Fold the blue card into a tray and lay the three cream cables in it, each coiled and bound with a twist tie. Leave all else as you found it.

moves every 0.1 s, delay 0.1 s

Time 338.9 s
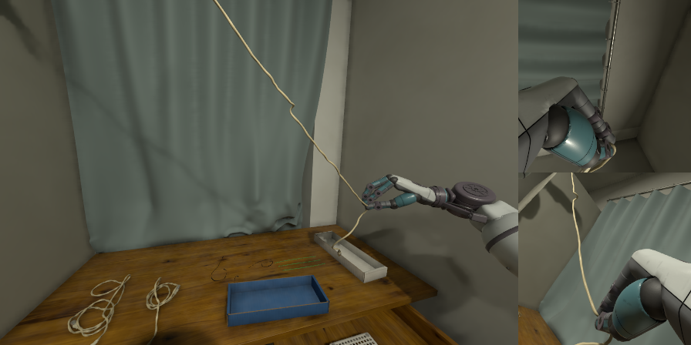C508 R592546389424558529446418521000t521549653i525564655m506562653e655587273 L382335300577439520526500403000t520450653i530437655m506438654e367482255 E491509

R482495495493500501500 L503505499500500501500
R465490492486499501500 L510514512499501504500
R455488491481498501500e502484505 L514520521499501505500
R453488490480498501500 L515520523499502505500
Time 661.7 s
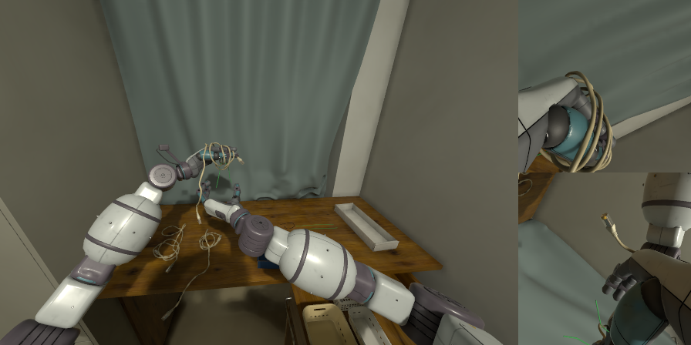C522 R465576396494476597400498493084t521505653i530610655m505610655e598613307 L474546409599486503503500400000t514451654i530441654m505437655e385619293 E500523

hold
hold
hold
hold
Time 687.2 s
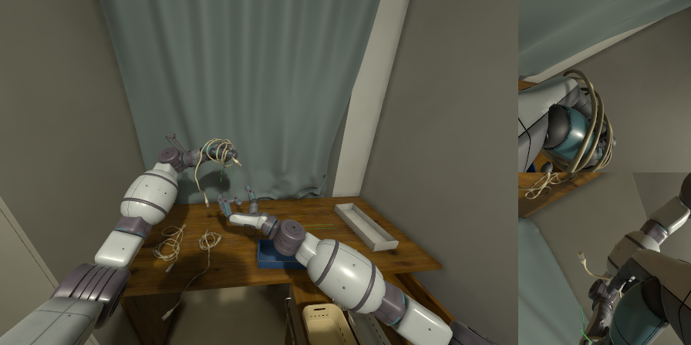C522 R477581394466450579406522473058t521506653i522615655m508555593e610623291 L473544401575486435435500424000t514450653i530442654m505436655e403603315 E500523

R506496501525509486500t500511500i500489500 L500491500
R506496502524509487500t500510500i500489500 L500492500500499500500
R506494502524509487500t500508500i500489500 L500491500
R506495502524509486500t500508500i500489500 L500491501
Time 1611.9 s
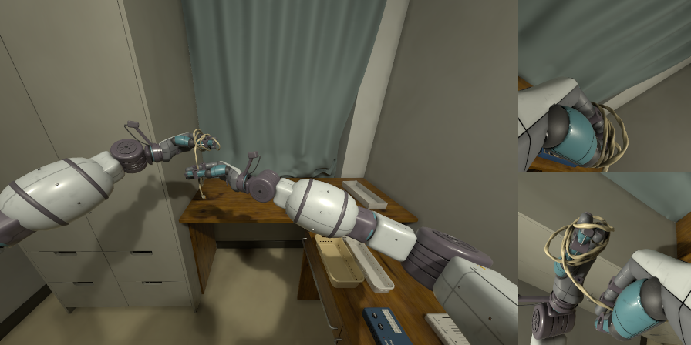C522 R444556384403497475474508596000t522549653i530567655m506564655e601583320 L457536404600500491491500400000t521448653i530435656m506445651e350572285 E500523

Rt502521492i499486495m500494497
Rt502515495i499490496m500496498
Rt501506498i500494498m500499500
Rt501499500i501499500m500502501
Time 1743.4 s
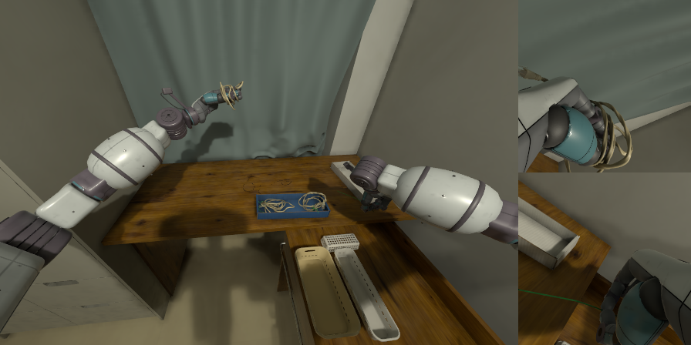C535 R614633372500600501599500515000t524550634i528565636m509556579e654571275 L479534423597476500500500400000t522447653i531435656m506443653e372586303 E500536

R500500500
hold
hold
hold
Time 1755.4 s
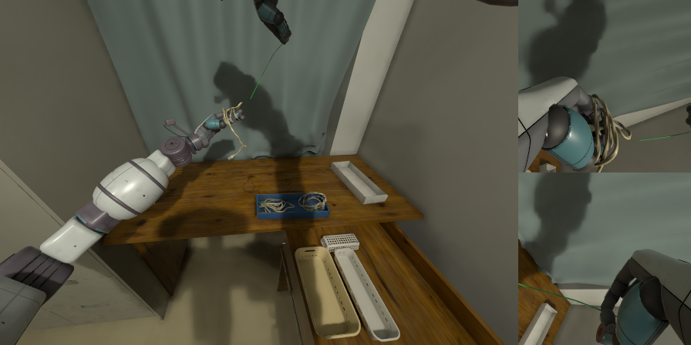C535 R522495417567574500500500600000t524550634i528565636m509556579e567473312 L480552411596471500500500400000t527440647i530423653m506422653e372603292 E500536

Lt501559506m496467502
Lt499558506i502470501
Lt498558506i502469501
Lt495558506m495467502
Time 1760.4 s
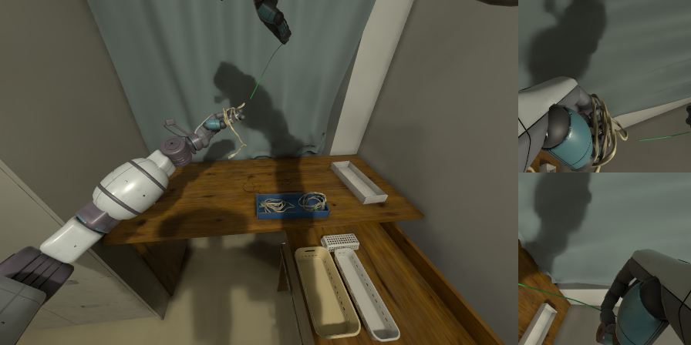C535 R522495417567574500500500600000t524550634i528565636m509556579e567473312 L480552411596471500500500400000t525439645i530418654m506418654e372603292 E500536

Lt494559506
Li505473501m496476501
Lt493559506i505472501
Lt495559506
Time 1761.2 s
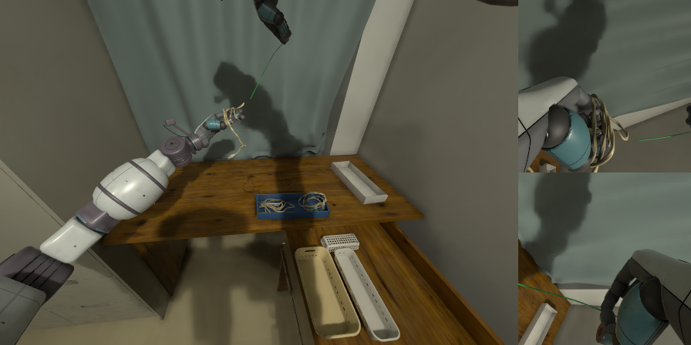C535 R522495417567574500500500600000t524550634i528565636m509556579e567473312 L480552411596471500500500400001t525440645i530419654m506418654e372603292 E500536

Lt489557506
Lt495558507
Lt490557506
Lt495558507
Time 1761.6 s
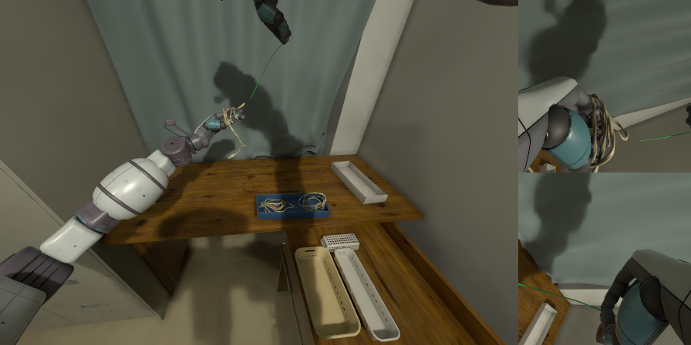C535 R522495417567574500500500600000t524550634i528565636m509556579e567473312 L480552411596471500500500400001t525439646i530418655m506418654e372603292 E500536

Lt493558506
Lt492559507
Lt494559507
Lt492559507
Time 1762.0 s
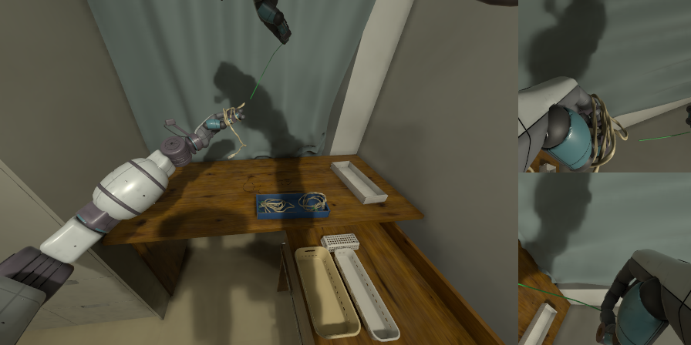C535 R522495417567574500500500600000t524550634i528565636m509556579e567473312 L480552411596471500500500400000t524439645i530418655m506418654e372603292 E500536

Lt496559507
Lt495559507m496475502
Lt495559507
Li504473501
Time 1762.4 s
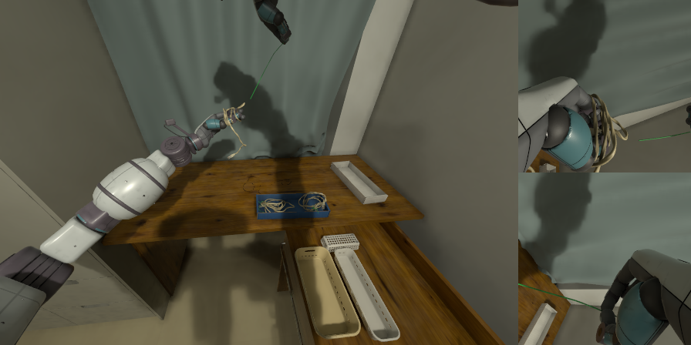C535 R522495417567574500500500600000t524550634i528565636m509556579e567473312 L480552411596471500500500400000t524438645i530417655m506418655e372603292 E500536

Lt497560507
hold
Lt496560507i504475500
hold
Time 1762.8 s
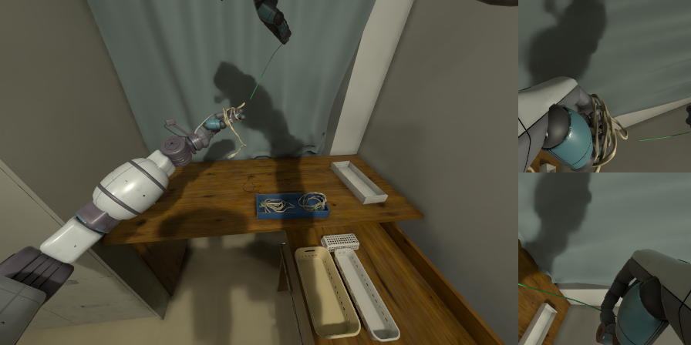C535 R522495417567574500500500600000t524550634i528565636m509556579e567473312 L480552411596471500500500400001t525438645i530416655m506418655e372603292 E500536

Li504476500m496475501
Lt494559507
hold
Lm496475501
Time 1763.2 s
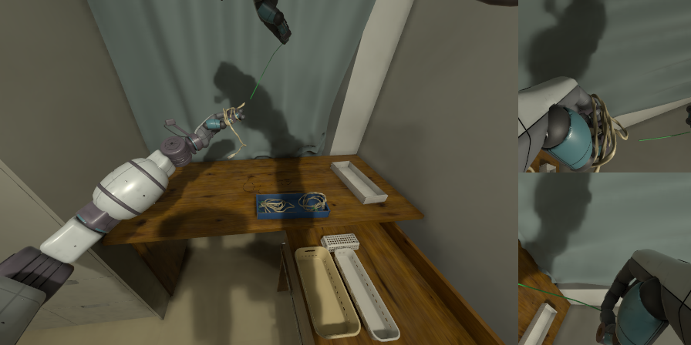C535 R522495417567574500500500600000t524550634i528565636m509556579e567473312 L480552411596471500500500400001t524439646i530417655m506418655e372603292 E500536

Lt496559506
hold
Li504476500
Lt493559507
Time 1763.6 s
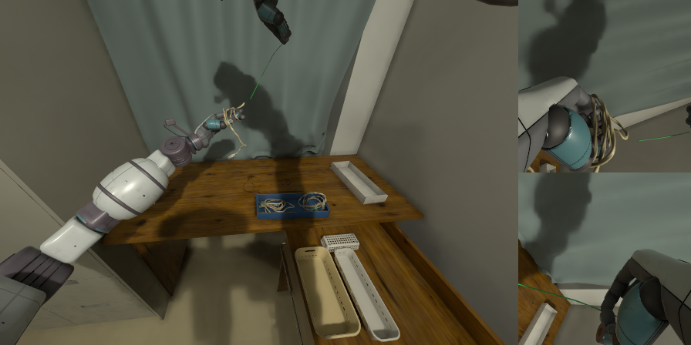C535 R522495417567574500500500600000t524550634i528565636m509556579e567473312 L480552411596471500500500400000t525438645i530417655m506418654e372603292 E500536

Lt495559507i504475501
Lt492558506
Lt495558506
Lt494558506
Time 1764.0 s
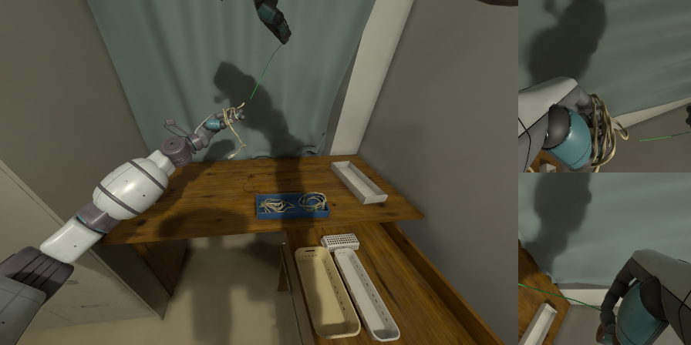C535 R522495417567574500500500600000t524550634i528565636m509556579e567473312 L480552411596471500500500400001t525439646i530418655m506418654e372603292 E500536

Lt493558507
Lt495558507
Lt494558506
Lt496558506m495474502
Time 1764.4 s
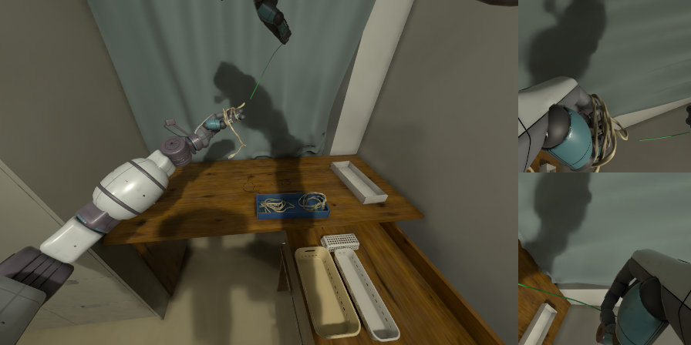C535 R522495417567574500500500600000t524550634i528565636m509556579e567473312 L480552411596471500500500400000t524439646i530418655m506418654e372603292 E500536

hold
hold
Lt494559506
hold
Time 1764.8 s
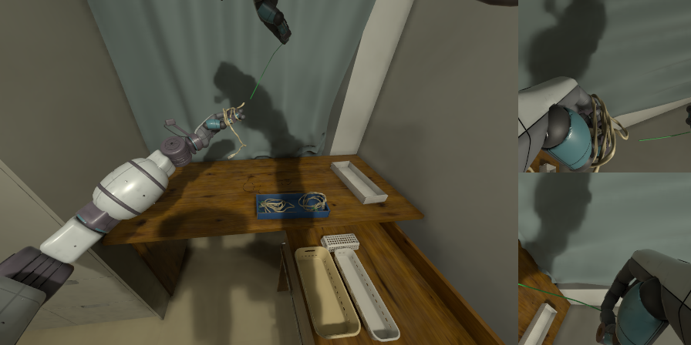C535 R522495417567574500500500600000t524550634i528565636m509556579e567473312 L480552411596471500500500400001t525439646i530418655m506418655e372603292 E500536

Lt495558506
Lt492558506
Lt495558506
Lt492557506
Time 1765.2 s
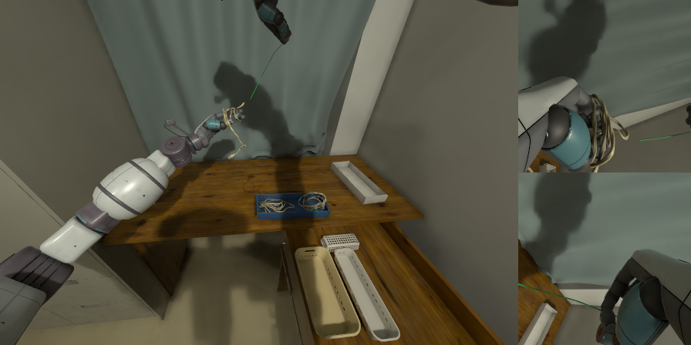C535 R522495417567574500500500600000t524550634i528565636m509556579e567473312 L480552411596471500500500400001t525440645i530418655m506418655e372603292 E500536

Lt495558506
Lt492557506
Lt495558506i504475500
Lt495529509i501493501m498492501
Lt496518508i500502500m500502500
Lt496515507i500503500m500504500
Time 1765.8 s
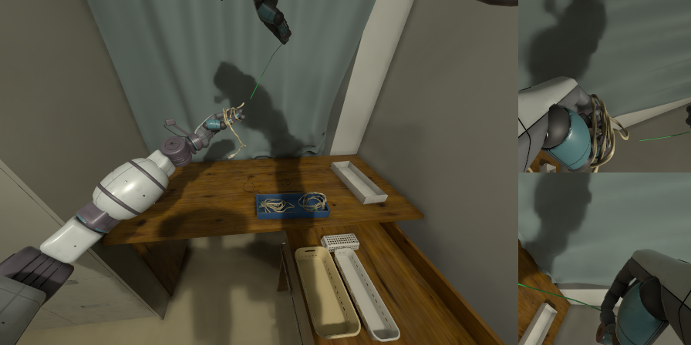C535 R522495417567574500500500600000t524550634i528565636m509556579e567473312 L480552411596471500500500400001t525440646i530419654m506418655e372603292 E500536

Lt498511506i501504501m500503501
Lt499508504i501503500m499502501
Lt499506503i501503500m499502501
Lt499503502i500505500m499503501
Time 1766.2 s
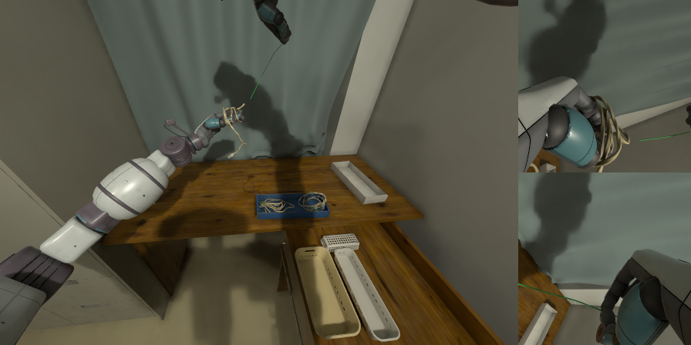C535 R522495417567574500500500600000t524550634i528565636m509556579e567473312 L480552411596471500500500400000t522445651i529426655m506429653e372603292 E500536

Lt499502502m500503501
Lt499501501i500504500m500503501
Lt500498501i501506500m500504501
Li501506499m500504500
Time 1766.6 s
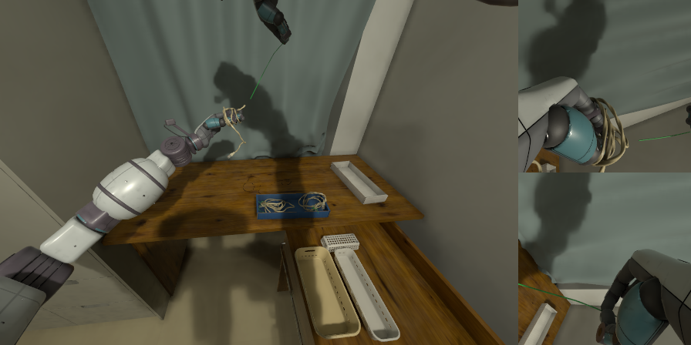C535 R522495417567574500500500600000t524550634i528565636m509556579e567473312 L480552411596471500500500400000t521446653i529429655m506434654e372603292 E500536

Li500507500m500505500
Li500508499
Li500505499m500501500
Lt501488496i500508497m500503498
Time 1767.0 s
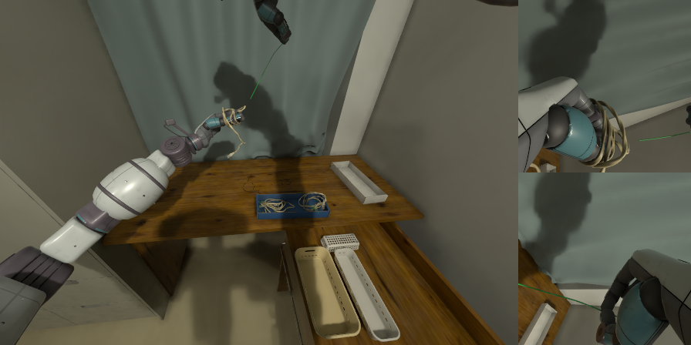C535 R522495417567574500500500600000t524550634i528565636m509556579e567473312 L480552411596471500500500400000t521448655i530433656m506438655e372603292 E500536

Lt501480493i499512495m500505497
Lt501476491i499513494m500507496
Lt501480493i499510496m500504498
Lt501485495i500507497m500502499
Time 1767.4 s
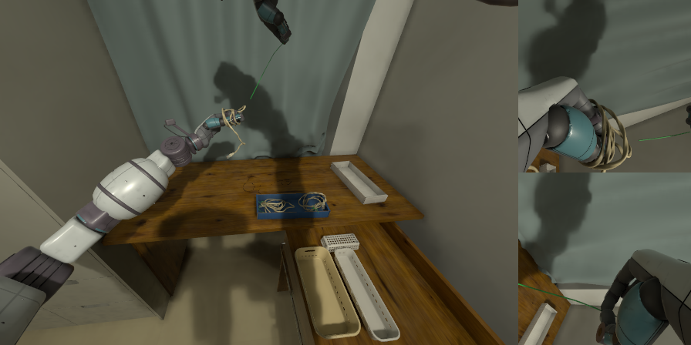C535 R522495417567574500500500600000t524550634i528565636m509556579e567473312 L480552411596471500500500400000t522449655i530436655m506441654e372603292 E500536

hold
Lt501484495
Li499508497
Lt501483494
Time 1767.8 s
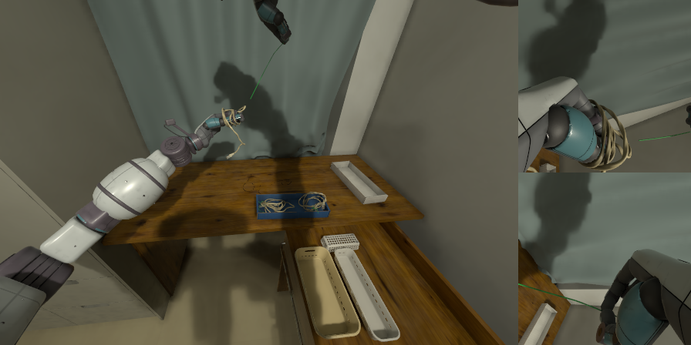C535 R522495417567574500500500600000t524550634i528565636m509556579e567473312 L480552411596471500500500400000t522449655i530436655m506441653e372603292 E500536

hold
Lt501482494
Li500509496
Lm500502499
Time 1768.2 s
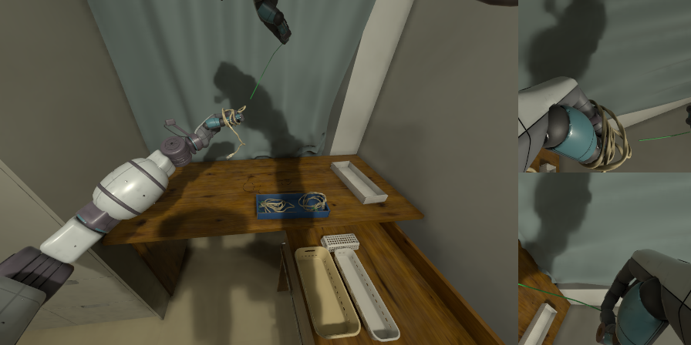C535 R522495417567574500500500600000t524550634i528565636m509556579e567473312 L480552411596471500500500400000t522449655i530436655m506441653e372603292 E500536

Lt501481494
Li499509496
Li499509496
Lt501480493i499510496m501502499
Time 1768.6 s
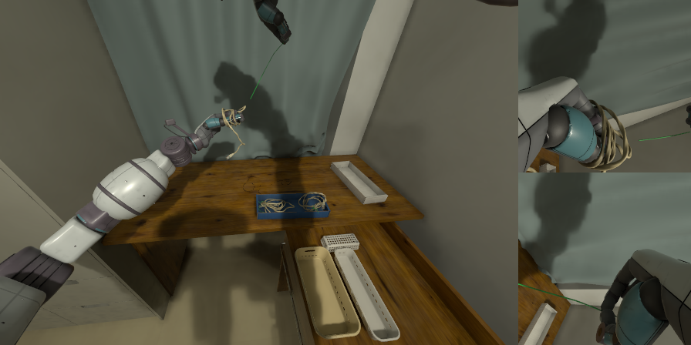C535 R522495417567574500500500600000t524550634i528565636m509556579e567473312 L480552411596471500500500400000t522449655i531437655m506441653e372603292 E500536

hold
R507500499500502501500 Lt501479493m501503499
R527501495502506503500
R546503491504510505500 Li499511495m500503498
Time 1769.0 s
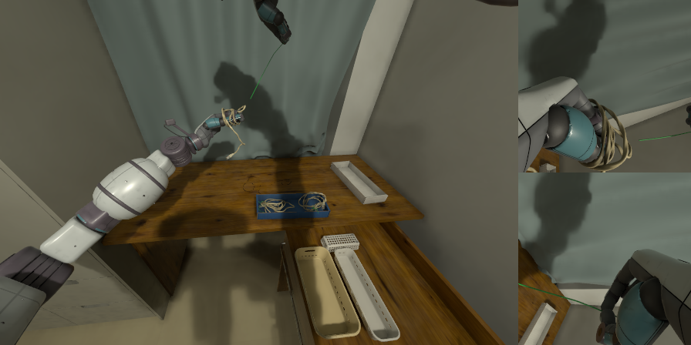C535 R522495417567575500500500600000t524550634i528565636m509556579e567473312 L480552411596471500500500400000t522449655i530436655m506441654e372603292 E500536

R555506489505512506500 Lt501478492
R552512489505513506500 Li499511495
R544521490505514506500e536507493 Li499511495m500503498
R535530491505515506500e532509494 Li499512495
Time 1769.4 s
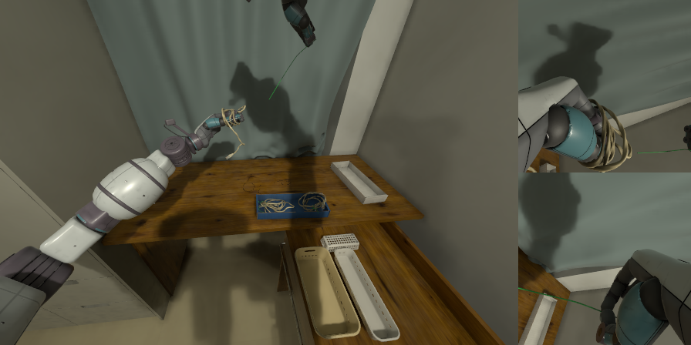C535 R542498412560580495517493598000t524550634i528565636m509556579e584474309 L480552411596471500500500400000t522449655i530436655m506441653e372603292 E500536

R529538491505515506500e529513497 Lt501477492
R526544491505516507500e528517499
R526548491505516507500e526521502 Li498512495
R526546490505516507500e525519500
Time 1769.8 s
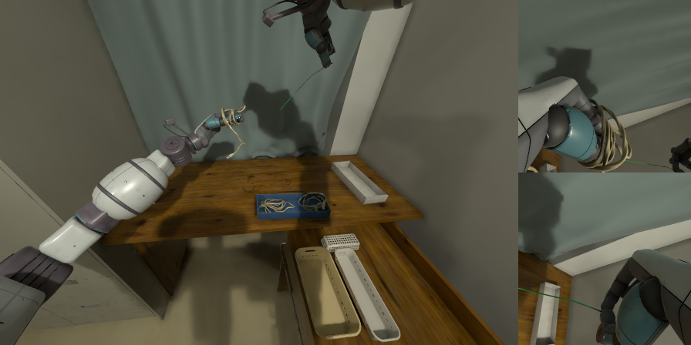C535 R556513408550586490539488592000t524550634i528565636m509556579e598480307 L480552411596471500500500400000t522449655i531437655m506442653e372603292 E500536

R525549490505515507500e525521500
R524547490505515507500e526523499
R524548490505515507500e524524500
R524548490505515506500e525525498
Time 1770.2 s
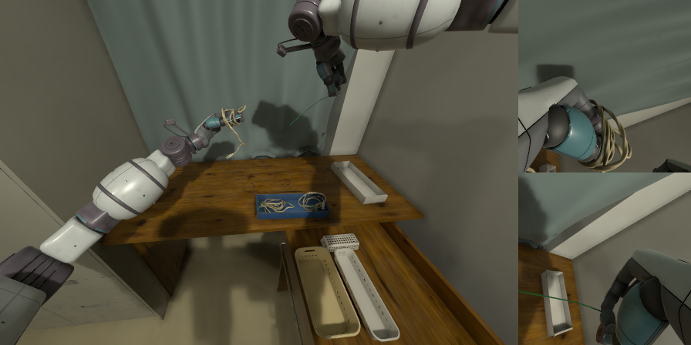C535 R564531404540591487557486581000t524550634i528565636m509556579e609489307 L480552411596471500500500400000t521449655i529436655m506442653e372603292 E500536

R524547490505514506500e523523497
R524546490504513506500e522521496
R525547491504512506500
R524545491504512505500
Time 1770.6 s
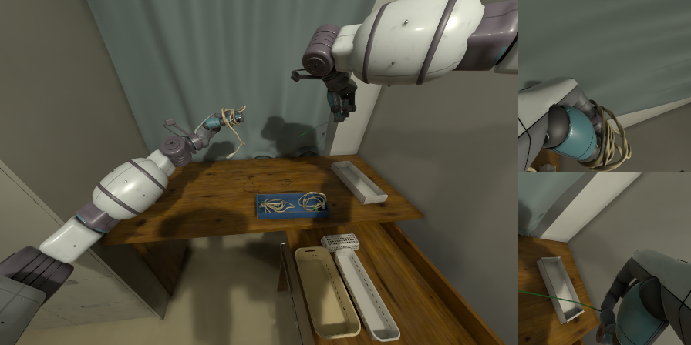C535 R575554399527595487575487565000t524550634i528565636m509556579e619498305 L480552411596471500500500400000t521449655i529436655m506442653e372603292 E500536

R524546491504511505500e521524494
R523546492503510504500e519521493
R523544492503509504500e518522493
R523543492503509504500e518522492
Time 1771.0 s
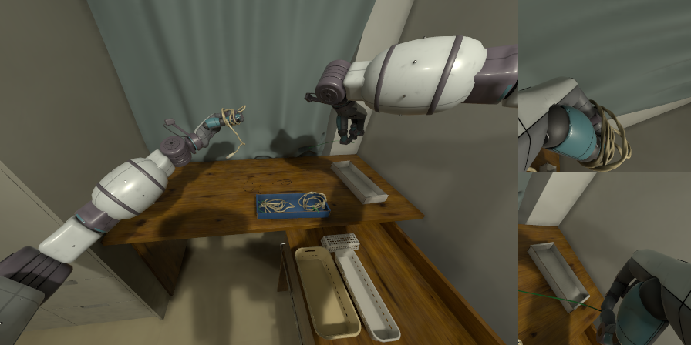C535 R585573396519598489585489551000t524550634i528565636m509556579e628508303 L480551411596471500500500400000t521449655i529436655m506442653e372602292 E500536

R524544491503509504500e517522492
R524545491503509504500e516522492
R524544492504509504500
R523544493504508504500
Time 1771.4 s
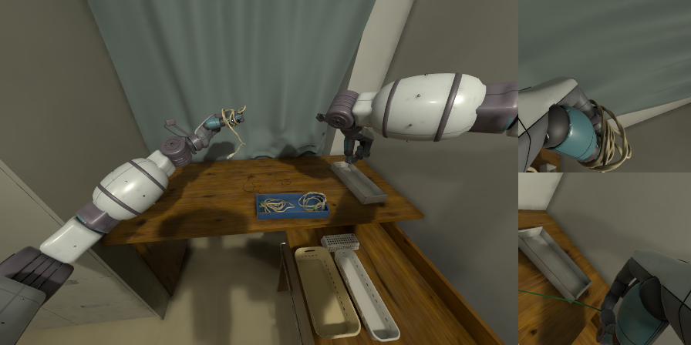C535 R595592393512599492592492539000t524550634i528565636m509556579e635518300 L480552411596471500500500400000t521449655i529436655m506442653e372603292 E500536

R523545492503508504500
R523544492503508504500e513519490
R522543492503508503500
R520542492503507503500
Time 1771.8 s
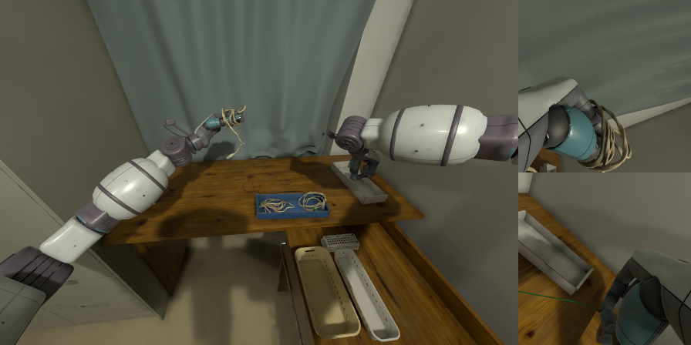C535 R603608390506600495596496529000t524550634i528565636m509556579e641528296 L480552411596471500500500400000t521449655i529436655m506442653e372603292 E500536

R517542492502506503500
R515540492502505502500e506516495
R510538493502504501500e503513498
R506537493502503501500e502514499
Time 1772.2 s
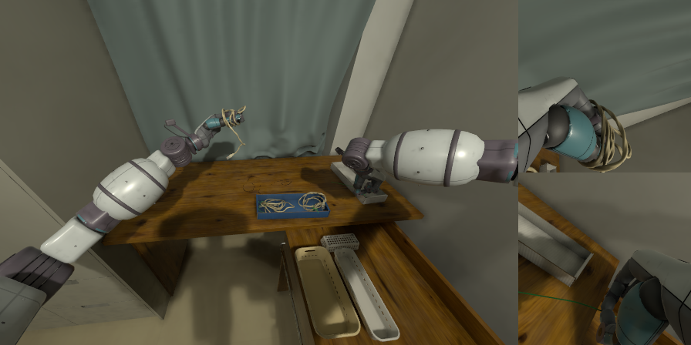C535 R611626387501600498598499519000t524550634i528565636m509556579e645536293 L480552411596471500500500400000t521449655i529436655m506442653e372603292 E500536

R503535493e501514500
R502532492e500513501
R501530492e500512501
R501528491e500511501
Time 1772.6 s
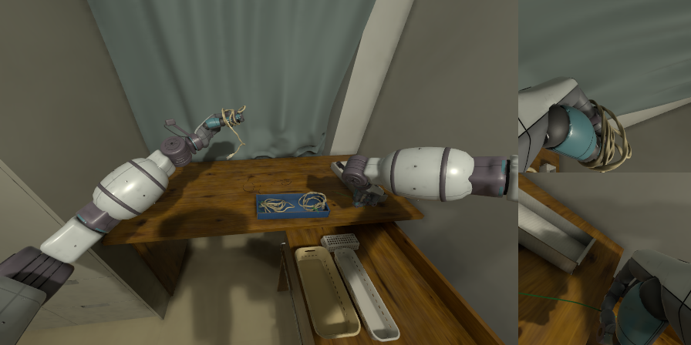C535 R613641384500600500599500515000t524550634i528565636m509556579e645541293 L480552411596471500500500400000t521449655i529436655m506442653e372603292 E500536

R500523491
R500520490
R501518489
R502516488
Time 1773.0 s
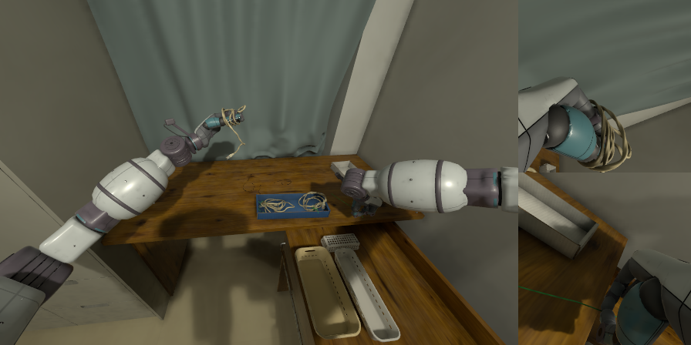C535 R613653380500600500599500515000t524550634i528565636m509556579e645545293 L480551411596471500500500400000t521449655i529436655m506442653e372603292 E500536

R502514488
R501513489
R500512490
R500512491e500502499
